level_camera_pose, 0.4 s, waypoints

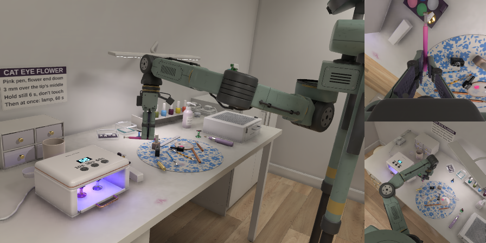R -94 344 978, 1 98 -21, -6 22 97, 8. Base. Camera 458, 2 28 96, 100 -9 0
R477586495501598479494522597008 B500500500

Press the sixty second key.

R487590510508599492432511572006
